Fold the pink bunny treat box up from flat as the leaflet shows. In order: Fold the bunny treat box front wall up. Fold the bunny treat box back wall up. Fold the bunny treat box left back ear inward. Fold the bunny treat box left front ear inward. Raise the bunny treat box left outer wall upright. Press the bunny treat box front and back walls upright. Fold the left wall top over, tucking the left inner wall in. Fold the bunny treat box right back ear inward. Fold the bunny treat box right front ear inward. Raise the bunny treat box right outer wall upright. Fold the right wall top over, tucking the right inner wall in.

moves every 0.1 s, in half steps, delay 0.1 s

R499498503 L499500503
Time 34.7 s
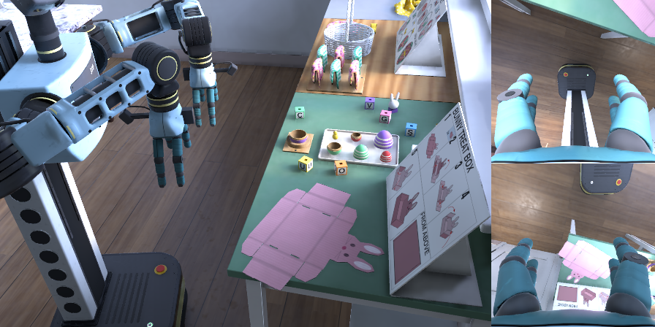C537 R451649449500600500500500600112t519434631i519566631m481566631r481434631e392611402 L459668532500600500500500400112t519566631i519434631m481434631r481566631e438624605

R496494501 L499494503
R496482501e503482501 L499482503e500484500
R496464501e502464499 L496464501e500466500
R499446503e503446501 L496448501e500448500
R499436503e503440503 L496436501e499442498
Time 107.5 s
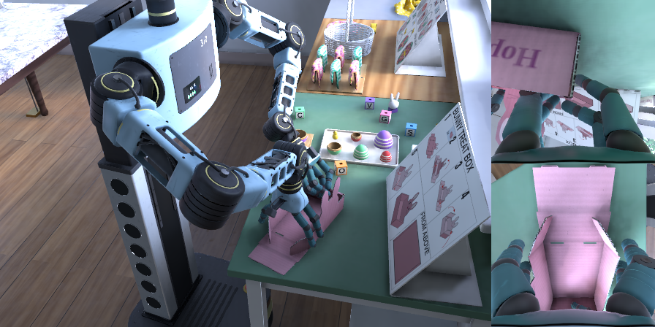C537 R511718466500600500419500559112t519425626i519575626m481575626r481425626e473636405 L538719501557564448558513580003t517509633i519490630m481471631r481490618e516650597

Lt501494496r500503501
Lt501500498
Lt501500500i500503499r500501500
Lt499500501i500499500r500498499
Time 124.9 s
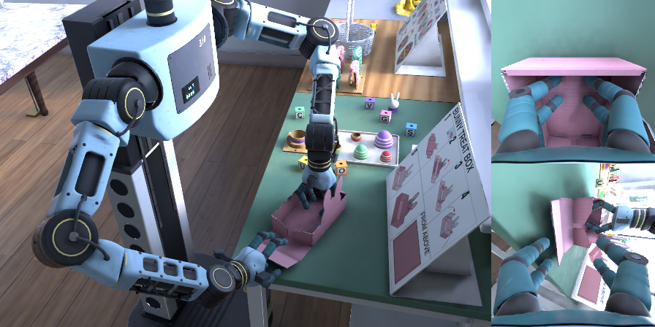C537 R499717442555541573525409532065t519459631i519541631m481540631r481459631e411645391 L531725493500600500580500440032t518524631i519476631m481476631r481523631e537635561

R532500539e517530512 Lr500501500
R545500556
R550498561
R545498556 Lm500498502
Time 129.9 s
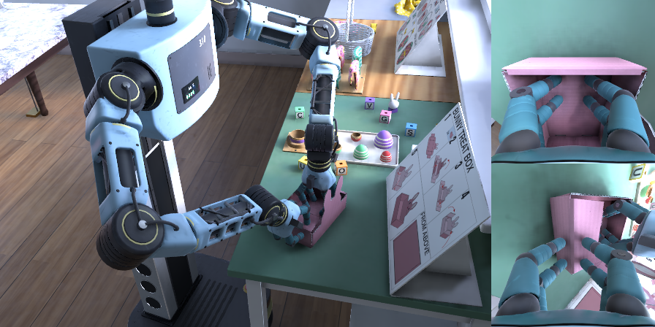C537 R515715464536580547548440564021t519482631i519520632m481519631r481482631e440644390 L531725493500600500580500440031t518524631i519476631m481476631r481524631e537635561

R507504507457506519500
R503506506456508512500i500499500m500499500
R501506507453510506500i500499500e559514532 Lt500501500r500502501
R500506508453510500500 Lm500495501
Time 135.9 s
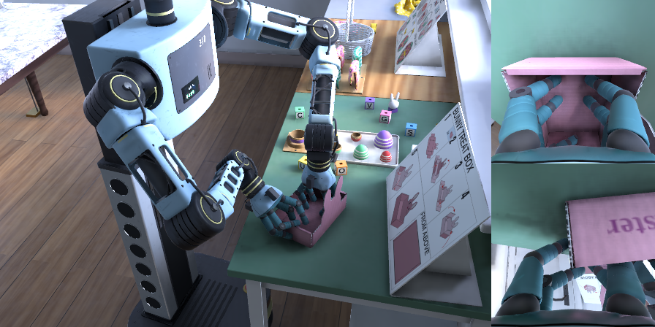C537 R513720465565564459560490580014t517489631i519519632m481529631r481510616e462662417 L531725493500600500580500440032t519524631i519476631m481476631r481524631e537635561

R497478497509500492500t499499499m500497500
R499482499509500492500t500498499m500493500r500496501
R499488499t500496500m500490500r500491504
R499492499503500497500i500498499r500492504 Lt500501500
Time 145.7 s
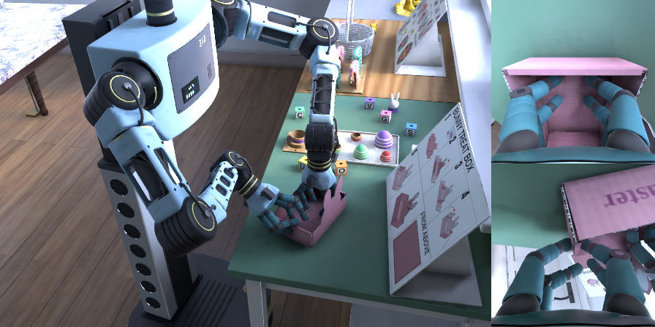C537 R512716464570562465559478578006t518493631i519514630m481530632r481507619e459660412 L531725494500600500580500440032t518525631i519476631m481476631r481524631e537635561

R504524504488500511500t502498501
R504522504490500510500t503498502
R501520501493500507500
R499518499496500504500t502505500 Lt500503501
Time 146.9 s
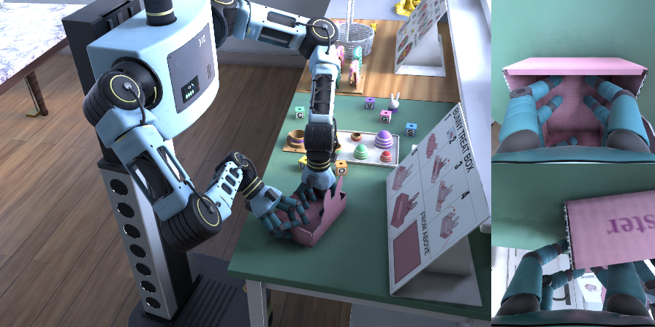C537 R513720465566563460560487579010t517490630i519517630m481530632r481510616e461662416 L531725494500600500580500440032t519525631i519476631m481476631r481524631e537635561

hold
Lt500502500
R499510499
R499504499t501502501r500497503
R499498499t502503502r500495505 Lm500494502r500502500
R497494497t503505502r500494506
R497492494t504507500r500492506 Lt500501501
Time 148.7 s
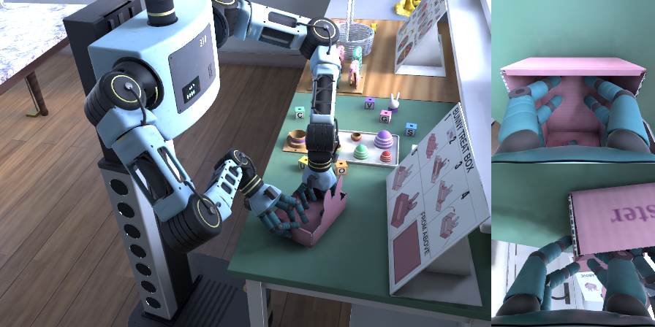C537 R512718465566564460560488579009t522493632i519519631m481530632r481503622e461662415 L531725493500600500580500440033t519524631i519475631m481475631r481525631e537635561

R499498499t498499499i500489496r500504497
R500496500501500499500t499500500i500496499r500501499
R500494500503500497500t500499500i500501500m500501500r500499500
R501492501503500497500t501498500i500504500m500504500r500495502 Lm500498502
R504494504t501496500i500506500m500506500r500493502e507496499 Li500497502r500497501
R506496506503500500500t499487499i500505500m500502500r500488506e508496500
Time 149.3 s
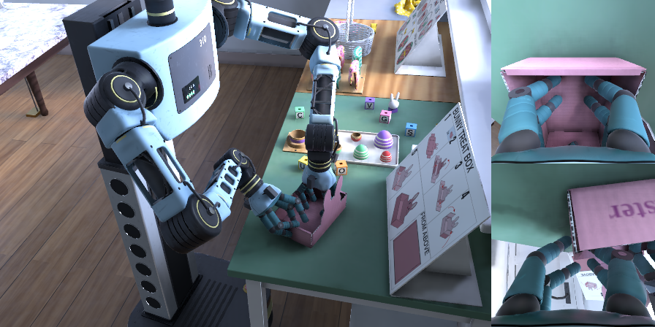C537 R512717465566564461559487579013t521491633i519521631m481531632r481503622e460661414 L531725493500600500580500440033t519524631i519475631m481475631r481525631e537635561

R506498506504500504500t498488498i500504500m500497500r500486507
R506500503508498512500t497493499i500503500m500493500r500486507 Li500497501m500498501
R506500500514496517500t498500500m500491500r500490505 Lm500499501r500496500
R507504499519496526500m500490499r500493502
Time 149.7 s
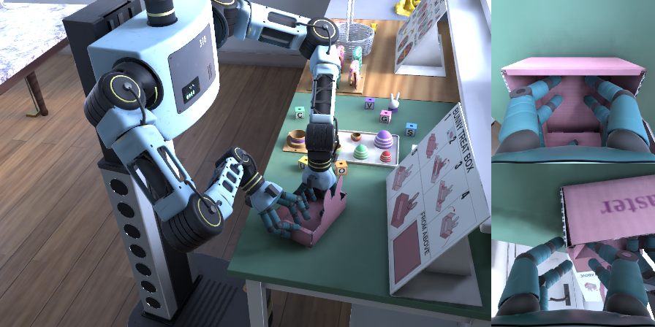C537 R513717466565566463560486579031t520479631i519526631m481531632r481490628e462661414 L531725493500600500580500440033t519525631i519475632m481475632r481525632e537635561

R509506497522496532500t500502500m500490499r500496501
R510506496523494536500 Lt500501500r500496499
R510506496525494537500i500499500m500495500 Li500498501m500499500
R509508497526494539500
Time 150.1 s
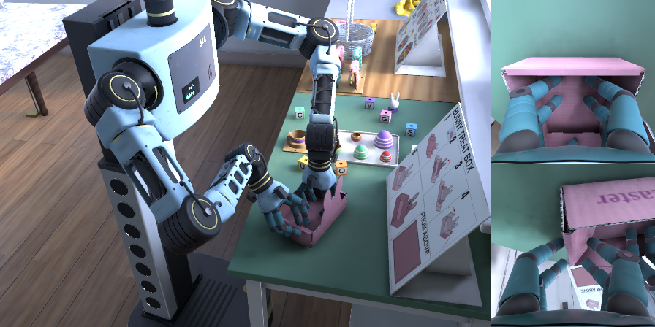C537 R514718465553580473560487579030t519481631i519527631m481521631r481483631e461658410 L531725493500600500580500440033t519525631i519475631m481475632r481525632e537635561

R510510499526494539500 Lm500499500
R510512499525494540500i500498500r500499500 Lt500500501i500498501m500500501
R510514499525496540500e513480493
R510516499525496540500 Lm500500501
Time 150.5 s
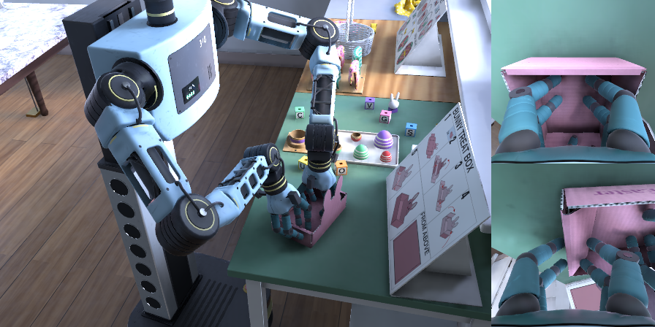C537 R515720465533593487560490580029t519481631i519527631m481518631r481483631e461655407 L531725493500600500580500440033t519525631i519475631m481475631r481523631e537635561

R510518502523496539500i500498500 Lr500499500
R507518502516498529500i500496500 Lt500499500r500502500
R504514502511498517500i500495500 Lm500500501
Ri500495500 Li500499501
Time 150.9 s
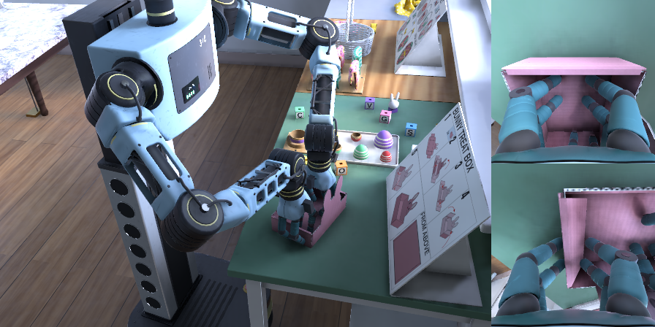C537 R516723465511599500560493580027t519481631i519524631m481518631r481482631e463652407 L531725493500600500580500440033t519525631i519475631m481475631r481522631e537635561

Rt500501500i500499500m500499500 Lm500501500
Rt500505498i500496498m500494498r500506498
Rt500507498i500493498m500491497r500509498
Rt500506498i500494498m500492498r500508498 Lt499498500
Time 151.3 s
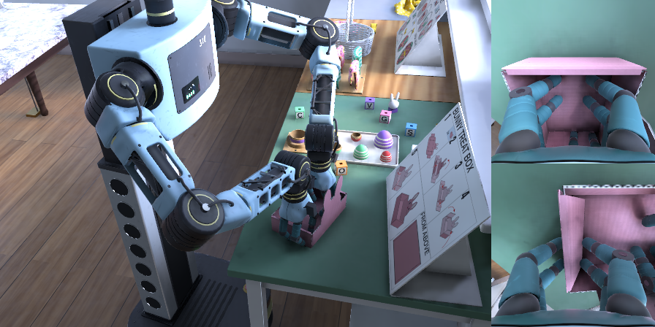C537 R516724465508600503560493580023t519481631i519520631m481518631r481481631e463653407 L531725493500600500580500440033t519525631i519476631m481475631r481523631e537635561

Rm500495498 Lm500501501
Rt500503499i500501500m500499500r500503499
Rt500515497i500488496m500487494r500513496 Lr500501501
Ri500487495r500514495 Lt500498500
Rt500515497i500487495
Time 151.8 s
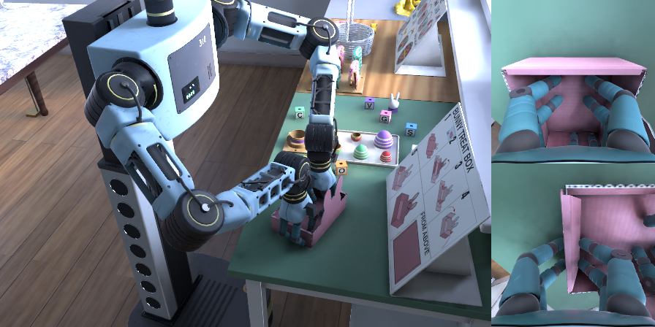C537 R516724465508600503560493580014t519484631i519515629m481514630r481484630e463653407 L531725493500600501580500440033t518525631i519476631m481475631r481524631e537635561

Ri500487494m500488495
Ri500487494 Lt500498500m500502501
Ri500487493m500494498
Ri500488493m500497499r500510495 Li500499500r500502500
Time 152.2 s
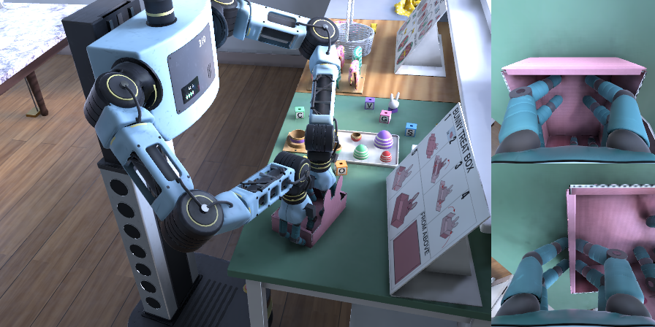C537 R516724464508600502560493580002t519488632i519506626m481507627r481488630e463653407 L531725493500600500580500440033t518525631i519476631m481475631r481523631e537635561

hold
Lt500497499
hold
Lt500497500r500501501
Li500499501r500501501
hold
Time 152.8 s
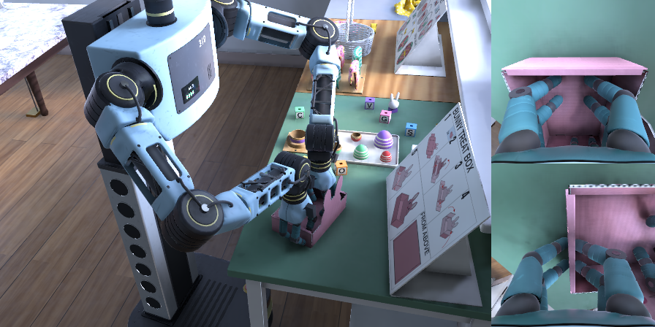C537 R516724465508600502560494580001t519488632i519506626m481507627r481488629e463653407 L531725493499600500580500439030t518522631i519476631m481476631r481524631e537635561

hold
R503498506 Lt500500501
R503498503 Lt500501500
R500496500 Lm500502500
R497494497 Lr500501501
R496494496
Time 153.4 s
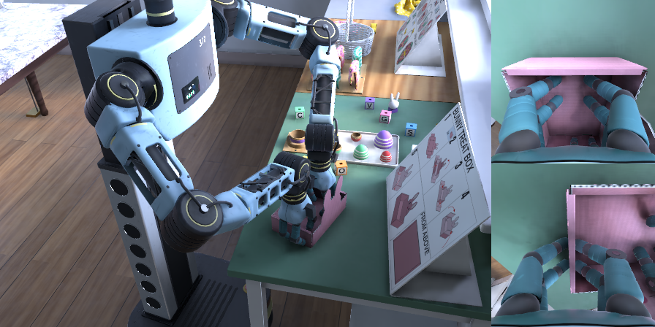C537 R516724464508600503560493580001t519489632i519506626m481507628r481488629e463652407 L531725493500600500580500440030t518523631i519476631m481476631r481525631e537635561

R494494494 Lt501502501r500500501
R493494493
R492492491
R492492488
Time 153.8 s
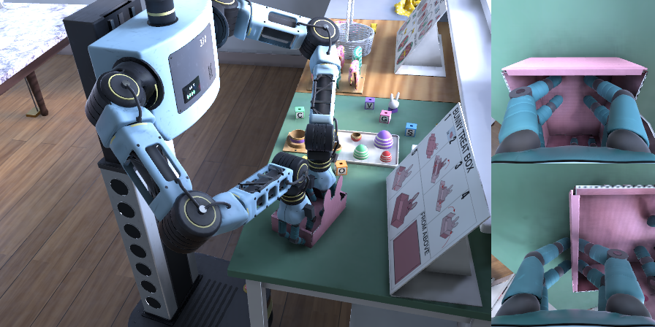C537 R515723464509600503560493580002t519491631i519509627m481510629r481491628e462652406 L531725493500600500580500440031t519523631i519476631m481476631r481525631e537635561

R492494488t500507497i500484491m500493497 Lt500503501
R492494488t500505498m500491496
R493496490i500482490r500505498
R493496490t500503499 Lt500503500
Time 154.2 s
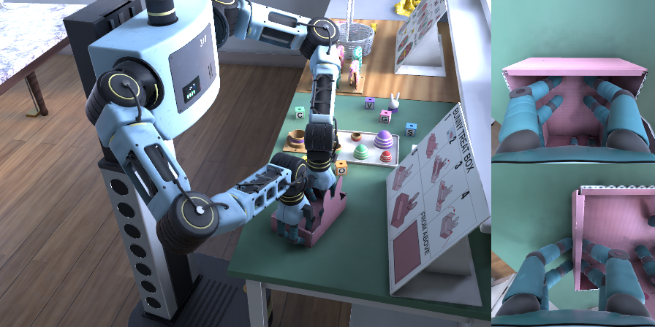C537 R514723463509600503560492580002t519494630i519512629m481512630r481494627e461652405 L531725493500600499580500440031t519523631i519476631m481476631r481524631e537635561

Rt500505498r500505498
Lm500501501
hold
hold
Rt500497501i500494501m500507500r500493500
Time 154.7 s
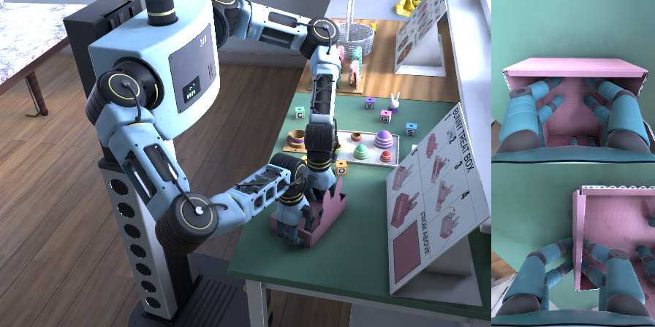C537 R514723463509600503560492580002t519494630i519512629m481513630r481494627e461652404 L531725493499600499580500440032t519525631i519477631m481477631r481524631e537635561

Rt500496502m500506499r500494499 Li500498501
Rt500495502i500494501 Lt500501501m500500501
Rt500499501i500494501m500506498r500493500
Rt500501499i500492500m500509500r500491501 Li500497501
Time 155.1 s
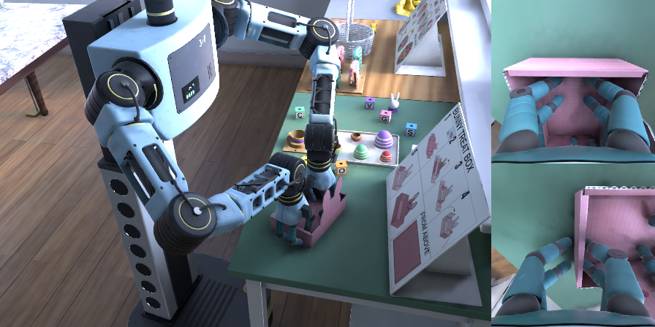C537 R514722462509600503560492580009t519490632i519516633m481518629r481489626e460651404 L531725493500600499580500440032t519525631i519477631m481477631r481524631e537635561

Rt500502499m500510501r500490502 Lm500499500
Rt500502499m500509501r500490501
Rm500505501r500490501 Lr500499500
Rr500492500 Lr500500499
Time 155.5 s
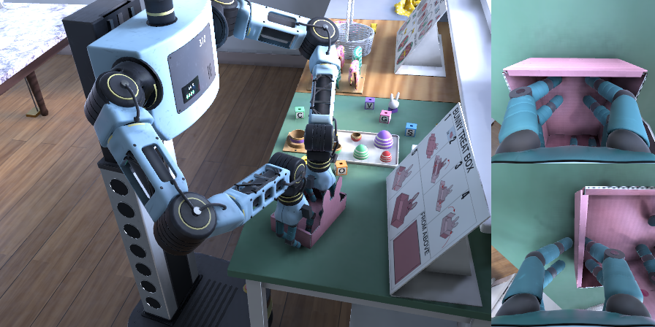C537 R514722462509600503560492580007t519492631i519516634m481528630r481478628e460651404 L531725493500600499580500440032t519524631i519476631m481476631r481524631e537635561

Lr500501500
Rr500497500
hold
hold
R501502501493500490500 Lm500499501
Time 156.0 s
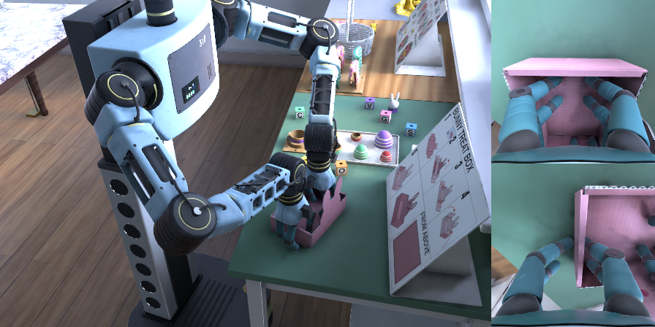C537 R514722462509600503560492580007t519493631i519516634m481529630r481472628e460651404 L531725493500600500580500440032t519524631i519476631m481476631r481524631e537635561

R503498506486502480500 Lt500501501i500497502
R501496510481504468500
R500494511478504463500i500494499
R498492510478504460500i500494499
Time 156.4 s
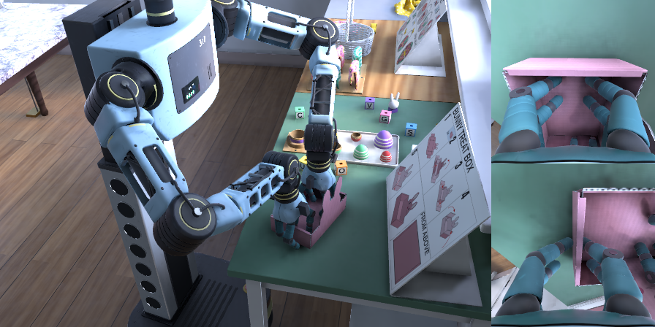C537 R514722463518598497560491580004t519493631i519513634m481529630r481472628e460652404 L531725493500600500580500440032t519524631i519476631m481476631r481524631e537635561

R497490508478504460500 Lm500499501
R494488508478506457500t500503499i500495499
R494486508478506457500t500505498i500494499
R493486510481508457500t500507497 Li500496501
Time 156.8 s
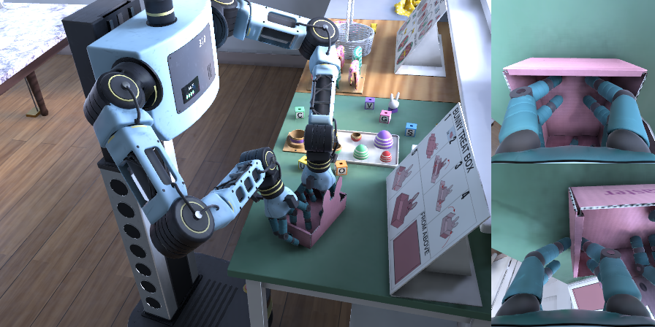C537 R514720463541590484559487579003t519491632i519510634m481529630r481472628e458655406 L531725493500600500580500440032t519524631i519476631m481476631r481524631e537635561

R494486508481508457500t499508496i500494499e500520520
R493488507483508461500t499510496i500494499 Lt499500500
R493488507484508466500
R496490507489506471500 Lr500501501
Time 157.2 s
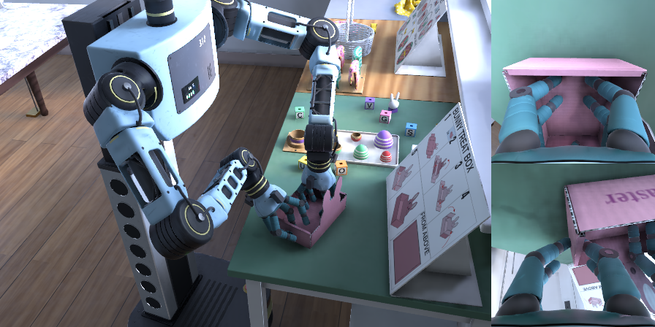C537 R513718464561574472559481578002t519491631i519510635m481529630r481472628e457659409 L531725493500600500580500440032t519524631i519476631m481476631r481524631e537635561

R497490506492504477500
R500494506495502486500t501502499
hold
Rt501504498i500493499
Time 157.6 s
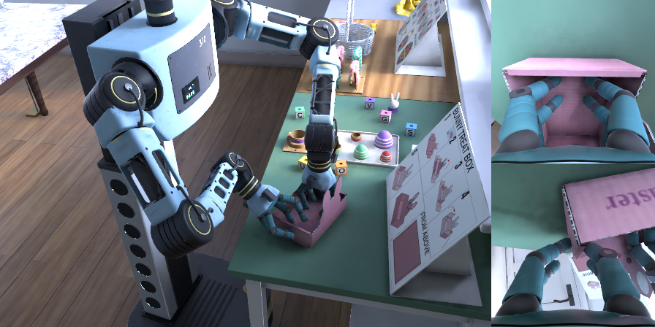C537 R512717464570563467558477578002t519491632i519510635m481529630r481472628e457661411 L531725493500600500580500440032t518524631i519476631m481476631r481524631e537635561

Rt500508497 Lt500501501
Rt500511495i500494499 Lr500502501
Rt499514494i500493498 Lm500499502
Rt498514493i500502499m500500501r500505502
Rt498515493r500512498
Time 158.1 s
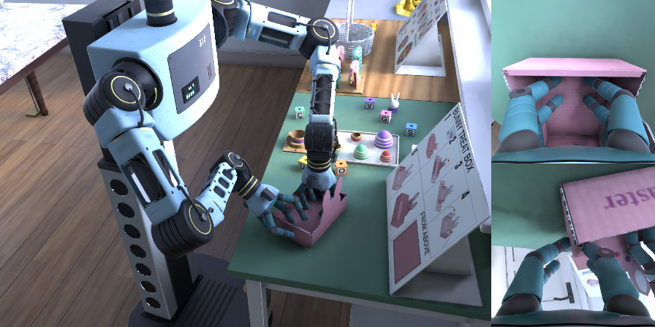C537 R512716464570562466558477578002t519491632i519509636m481529630r481472628e457662412 L531725493500600500580500440032t518524631i519476631m481476631r481524631e537635561

Rt498516492 Lt501501500
Ri500500499r500513496 Lm500499501
Rt500513493i500500499r500511497
Rt501512494i500500499r500510498
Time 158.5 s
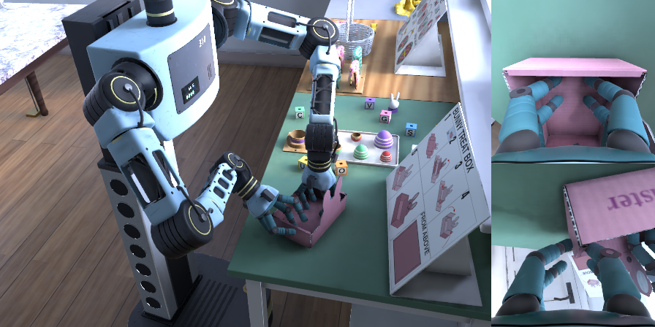C537 R512717464570562466558477578003t517494630i519513635m481529631r481484626e457662412 L531725493500600500580500440032t519524631i519476631m481476631r481524631e537635561

R503496506t502510495i500500499r500509498
Rt502508497i500501499r500509498
Lm500498501
Rt500498501r500509497 Lt500501500r500502500
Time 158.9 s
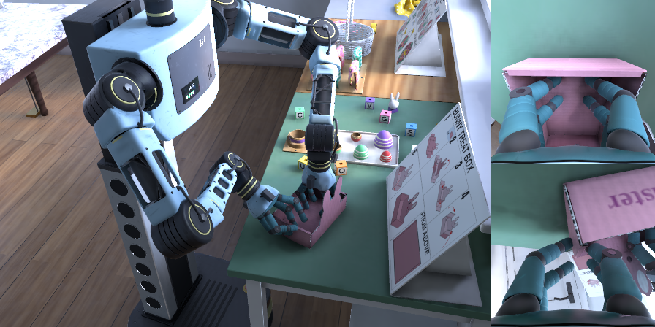C537 R512716464570562466558477578004t519493631i519514635m481529631r481495623e457661411 L531725493500600500580500440032t519524631i519476631m481476631r481524631e537635561

Rt499497501r500509497
Rt498497500r500509496
Rt497500499r500507497
Rt498503498r500504498 Li500496502
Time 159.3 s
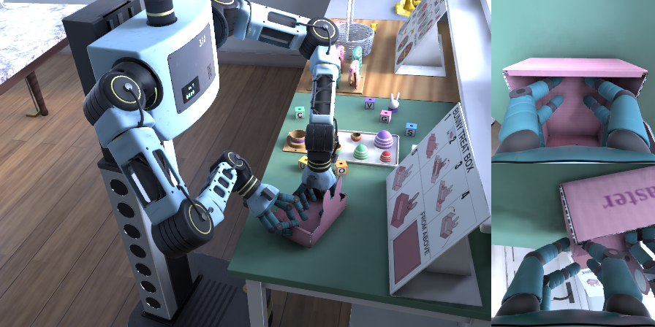C537 R512716465571562466558477578009t518489632i519514634m481529631r481505620e457661412 L531725493499600500580500440032t519524631i519476631m481477631r481524631e537635561

Rt499506498 Lr500502501
Rt501509498
R501504501t503510497
R501508501497500503500t505511497 Lm500497501
R500512503494500506500t505510497 Lt499500501
